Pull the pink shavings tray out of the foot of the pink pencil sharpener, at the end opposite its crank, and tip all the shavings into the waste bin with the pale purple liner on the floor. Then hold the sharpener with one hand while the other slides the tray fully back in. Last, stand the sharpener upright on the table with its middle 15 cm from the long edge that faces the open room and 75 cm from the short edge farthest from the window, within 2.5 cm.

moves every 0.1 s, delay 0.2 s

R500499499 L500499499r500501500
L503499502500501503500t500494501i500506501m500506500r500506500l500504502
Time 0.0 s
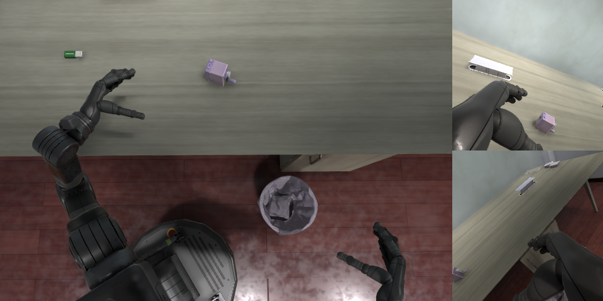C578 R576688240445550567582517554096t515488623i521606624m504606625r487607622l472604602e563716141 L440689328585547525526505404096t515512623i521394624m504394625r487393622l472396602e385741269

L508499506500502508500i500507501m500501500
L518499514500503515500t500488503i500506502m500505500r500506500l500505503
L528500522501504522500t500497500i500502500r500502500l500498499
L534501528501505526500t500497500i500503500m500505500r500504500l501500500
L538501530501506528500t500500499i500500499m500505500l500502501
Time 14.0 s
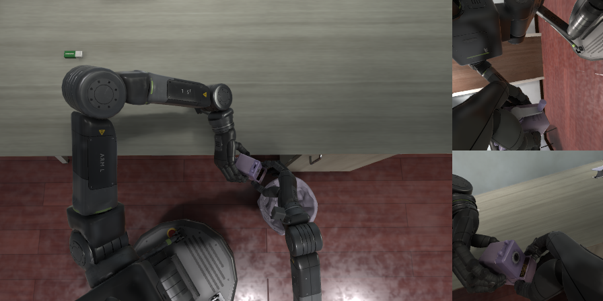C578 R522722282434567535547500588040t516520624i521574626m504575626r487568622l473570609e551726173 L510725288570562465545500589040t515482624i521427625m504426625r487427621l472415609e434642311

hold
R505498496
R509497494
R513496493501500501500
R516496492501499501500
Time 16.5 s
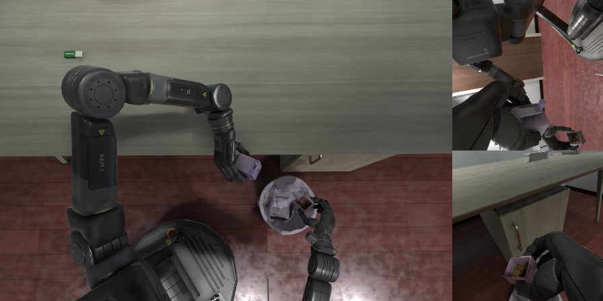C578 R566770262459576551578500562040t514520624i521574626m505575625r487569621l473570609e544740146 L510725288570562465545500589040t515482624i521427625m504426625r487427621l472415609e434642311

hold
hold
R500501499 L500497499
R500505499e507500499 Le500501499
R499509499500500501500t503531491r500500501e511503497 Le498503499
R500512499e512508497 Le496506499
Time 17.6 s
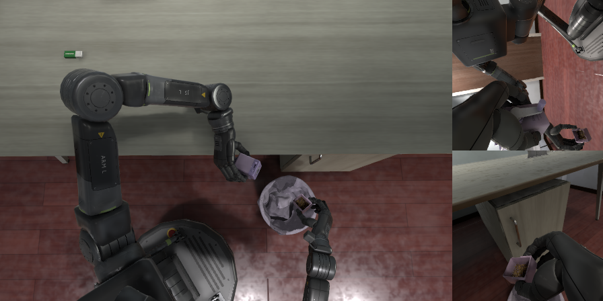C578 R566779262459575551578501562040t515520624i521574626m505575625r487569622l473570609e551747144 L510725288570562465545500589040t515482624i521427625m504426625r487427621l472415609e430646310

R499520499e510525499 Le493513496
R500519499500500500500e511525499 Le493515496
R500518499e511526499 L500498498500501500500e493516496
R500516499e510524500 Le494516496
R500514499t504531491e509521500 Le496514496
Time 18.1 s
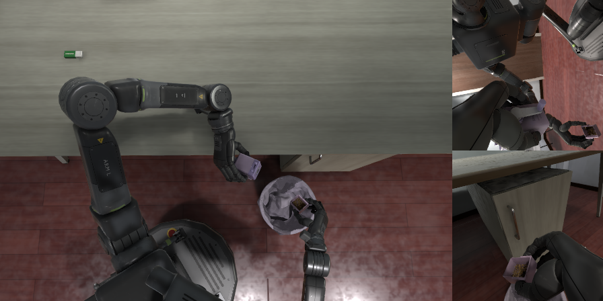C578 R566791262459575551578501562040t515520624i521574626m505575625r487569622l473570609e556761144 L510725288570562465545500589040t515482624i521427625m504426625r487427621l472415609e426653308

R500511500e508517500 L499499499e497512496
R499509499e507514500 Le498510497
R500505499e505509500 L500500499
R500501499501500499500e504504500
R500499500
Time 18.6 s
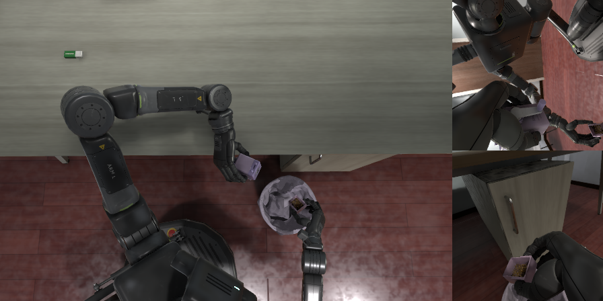C578 R566797262459575551578501562040t516520624i521574626m505575625r487569622l473570609e560769143 L510725288570562464545500589040t515482624i521427625m504426625r487427621l472415609e424659305

hold
hold
R499500499
hold
hold
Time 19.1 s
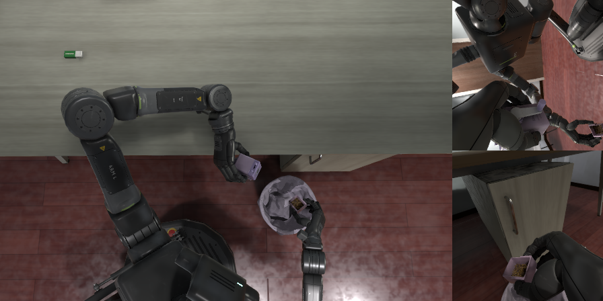C578 R566797262459575552578500562040t516520624i521574626m505575625r487569622l473570609e560769143 L510725288570562464545500589040t515482624i521427625m504426625r487427621l472415609e424660305

R501504499500502504500
R501511498501504509500
R502519497502508516500
R503526497502511522500
R504529497503512524500
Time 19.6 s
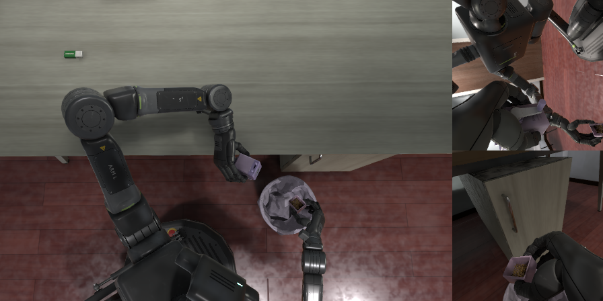C578 R566800262455571554580506559040t516520624i521574626m505575625r487569622l473570609e559771142 L510725288570562464545500589040t515482624i521427625m504426625r487427621l472415609e424660305

R503530497503513525500
R503530497503513525500
R503530497503513525500
R502531497503513525500
R501530497503512525500
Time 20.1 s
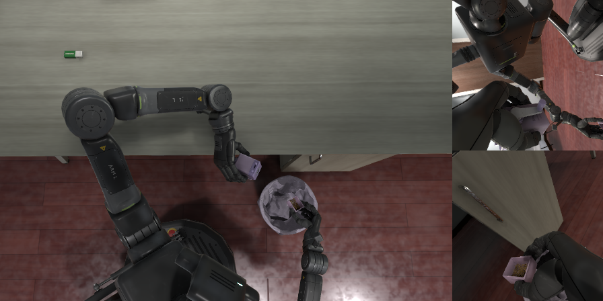C578 R568815261443545568581540542040t516520624i521574626m505575625r487569622l473570609e552777143 L510725288570562464545500589040t515482624i521427625m504426625r487427621l472415609e424660305

R502529497503512525500
R502528498503512524500
R500527498503512525500
R499524498504512525500
R499519498505511525500
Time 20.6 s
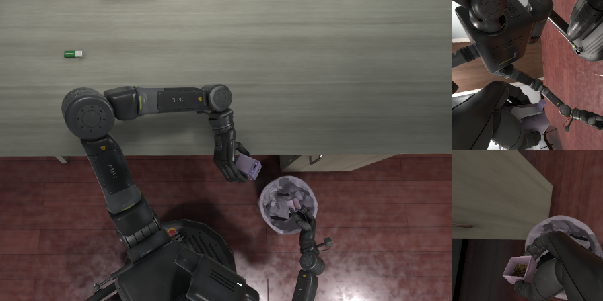C578 R569830261446515583563572529040t516520624i521574626m505575625r487569622l473570609e545782147 L510725288570562464545500589040t515482624i521427625m504426625r487427621l472415609e424660305

R498516498506511525500
R497512499507510525500
R496510499507510525500
R497506499508510524500
R496505499509510525500
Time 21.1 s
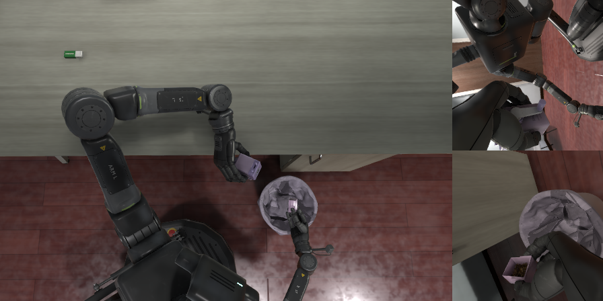C578 R568838261463485591531591528040t516520624i521574626m505575625r487569622l473570609e536787154 L510725288570562464545500589040t515482624i521427625m504426625r487427621l472415609e424660305

R495502500509510525500
R494502500509510525500t502534489i500479495m500487497r500497499l500497500
R495501500509509525500
R495501501510509525500
R495501501510510525500
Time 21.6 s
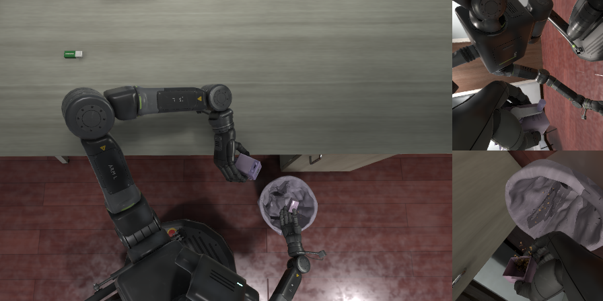C578 R567839261492460591495592539040t516520624i521574626m504575626r487567622l473569609e528790159 L510725288570562464545500589040t515482624i521427625m504426625r487427621l472415609e424660305

R494501501509510524500
R494500501509509524500
R495499501509509523500
R496499500507507519500
R497499500505505513500
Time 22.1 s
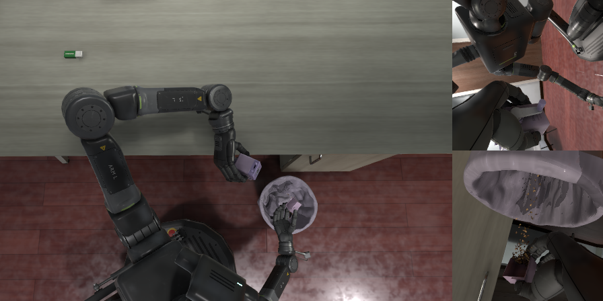C578 R566840261528450582465574557040t515520624i522574626m504575626r487566621l473567609e520792165 L510725288570562464545500589040t515482624i521427625m504426625r487427621l472415609e424660305

hold
hold
R499499499500500500500
hold
hold
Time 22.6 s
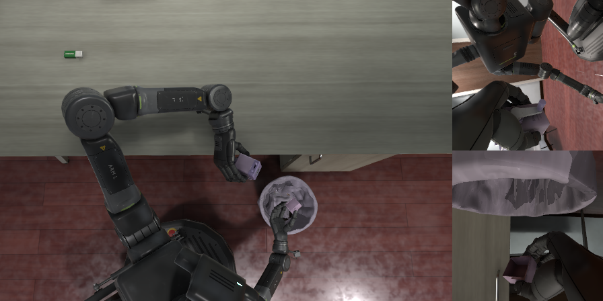C578 R566840261541451577458565564040t515520624i522574626m504575626r487566621l473567609e518792166 L510725288570562464545500589040t515482624i521427625m504426625r487427621l472415609e424660305

R500498500
hold
hold
hold
hold
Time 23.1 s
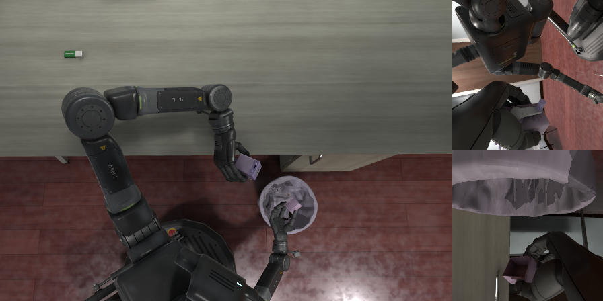C578 R565840261541451577458565564040t515520624i522574626m504575626r487566621l473567609e518792165 L510725288570562464545500589040t515482624i521427625m504426625r487427621l472415609e424660306

hold
Lt502467490i500517496m499509497l500501500
R500495499500499498500
R501486499500498494500
R501474499501497488500
R502460499501496481500
R501451499501494476500
R501446500501493472500
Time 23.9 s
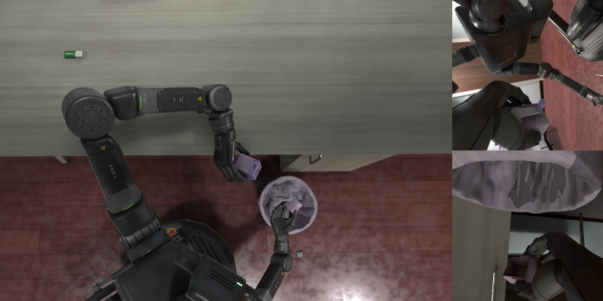C578 R566833261532446578464569563040t515520624i522574626m504575626r487566621l473567609e517793159 L510725288570562464545500589040t515482624i522427625m503427625r487427621l472416609e424660306

R500446500501493472500
R500446501501494472500
R499446501501494473500
R499445501502493472500
R499445501502493472500
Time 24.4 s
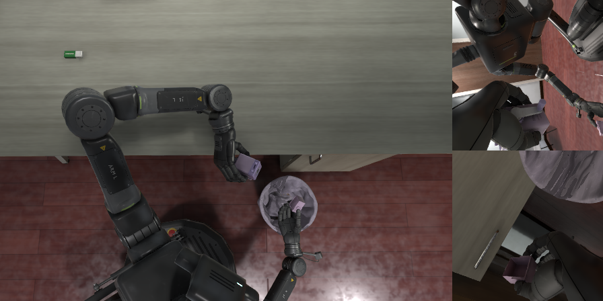C578 R564805262495439579494579561040t515520624i522574626m504575626r487566621l473567609e525791147 L510725288570562464545500589040t515482624i522427625m503427625r487427621l472416609e424660306

R498445501501493472500
R498444501501493473500e532485492
R498443501501493472500e534483495
R498444502501493473500
R498443502501493472500
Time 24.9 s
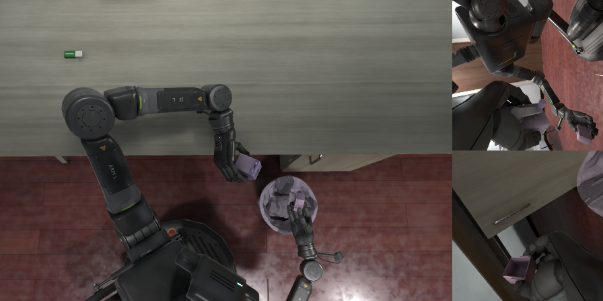C578 R562778263456450575524573563040t515520624i522574626m504575626r487566621l473567609e541784141 L510725288570562464545500589040t515482624i522427625m503427625r487427621l472416609e424660306

R498442501501493472500
R497443501501494473500
R496444501501494473500
R496442502501493472500
R495444502501493473500
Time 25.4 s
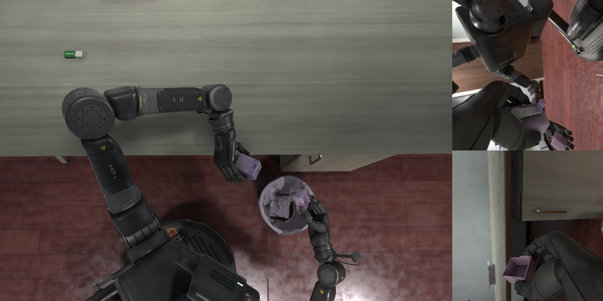C578 R560750264429478567549554569040t515520624i522574626m504575626r487566621l473567609e560770143 L510725288570562464545500589040t515482624i522427625m503427625r487427621l472416609e424660305

R492447503501493473500 Lt500467490m501509498l500501500
R487452505501493472500
R478462508501493472500
R468475511501493473500
R463488514501494474500
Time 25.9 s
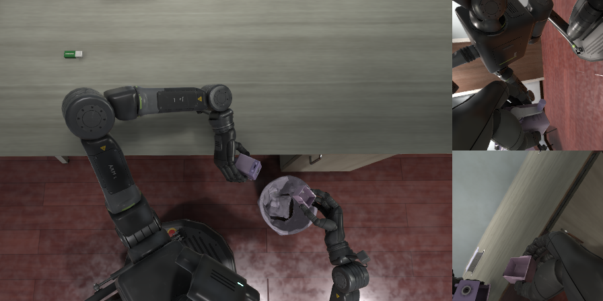C578 R555725266420516558560525576040t515520624i522574626m504575626r487566621l473567609e574752153 L510725288570562464545500589040t515482624i522427625m504426625r487427621l472417609e424660305

R462495515501494476500
R466501514501496481500
R473503512501497488500
R481503508
R488501505
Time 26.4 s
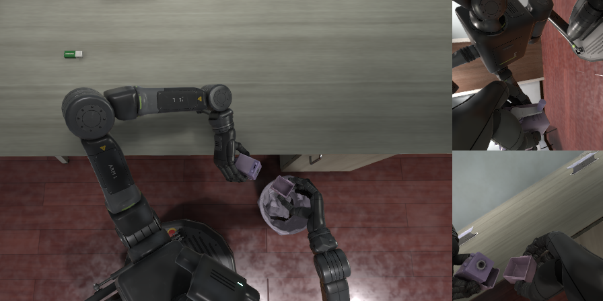C578 R538722273428547551557499582040t515520624i522574626m504575626r487566621l473567609e576745166 L510725288570562464545500589040t515482624i522427625m504426625r487427621l472417609e424660305

R495500501500500500500
hold
hold
R496499502500501500500
R492499505
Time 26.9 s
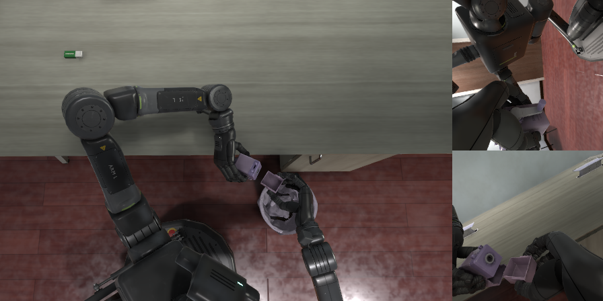C578 R534723275428549550556498583040t515520624i522574626m504575626r487566621l473567609e575745168 L510725288570562464545500589040t515482624i522427625m504426625r487427621l472417609e424660305

R489499505
R490498504
R491496503500500499500
R492495502
R494497501
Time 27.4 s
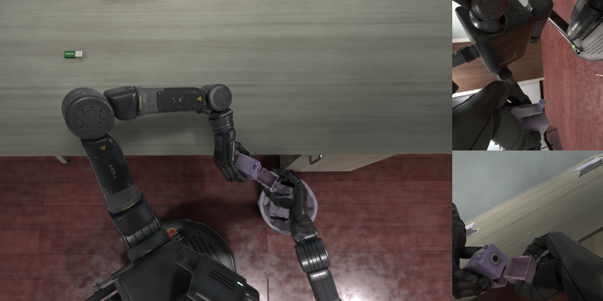C578 R529723278429549550557498582040t515520624i522574626m504575626r487566621l473567609e574745172 L510725288570562464545500589040t515482624i522427625m504426625r487427621l472417609e424660305

R495500501
R496500499499498501500
R497499497499495501500
R499499500499492501500
R501501503498489501500
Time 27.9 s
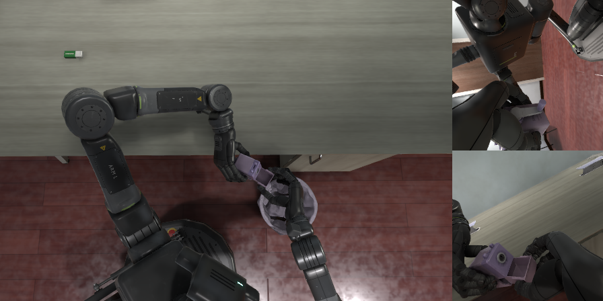C578 R527723278427550547554499584040t515520624i522574626m504575626r487566621l473567609e574744174 L510725288570562464545500589040t515482624i522427625m504426625r487427621l472417609e424660305

R501502503498491500500
R501502502498496498500
R499499501495500493500
R498495502492501489500
R496494501496500489500
